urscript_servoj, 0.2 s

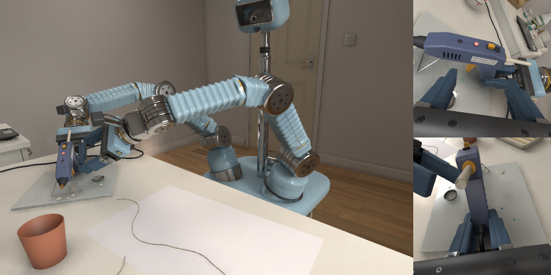R joints -5 38 -15 60 46 66 95, 707 -148 782, 39 73 -56, 88 -47 0, 25. L joints -19 38 -1 69 39 37 152, 694 -68 824, 48 -75 -46, -47 -66 59, 78. Torso joints 250. Camera 912 575 1033, -68 -68 -28, -70 72 -4
servoj([-0.0905, 0.6715, -0.2659, 1.0437, 0.8094, 1.1504, 1.6547]) # right
rq_move(188) # right
servoj([-0.3380, 0.6659, -0.0166, 1.2040, 0.6779, 0.6399, 2.6574]) # left
rq_move(42) # left
set_torso([0.250])

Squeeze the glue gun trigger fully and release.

servoj([-0.0893, 0.6709, -0.2648, 1.0447, 0.8117, 1.1500, 1.6530]) # right
rq_move(254) # right
